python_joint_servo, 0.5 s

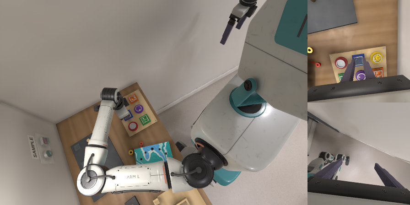R joints 15 108 7 119 -64 100 -150, 308 -404 223, 0 0 -100, 0 -100 0, 128. L joints 88 53 -93 104 -92 85 -55, 460 251 36, 1 -2 -100, 96 -28 2, 29. Torso joints 318. Base. Camera 122 301 835, 32 -24 -92, -71 -70 -6
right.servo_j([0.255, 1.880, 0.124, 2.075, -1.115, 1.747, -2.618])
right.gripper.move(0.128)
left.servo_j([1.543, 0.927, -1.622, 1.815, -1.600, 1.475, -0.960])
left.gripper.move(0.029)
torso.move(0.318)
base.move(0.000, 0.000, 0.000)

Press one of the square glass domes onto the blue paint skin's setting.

right.servo_j([0.228, 1.894, 0.140, 2.068, -1.108, 1.737, -2.621])
left.servo_j([1.518, 0.896, -1.642, 1.785, -1.627, 1.468, -0.955])
left.gripper.move(0.020)
torso.move(0.317)
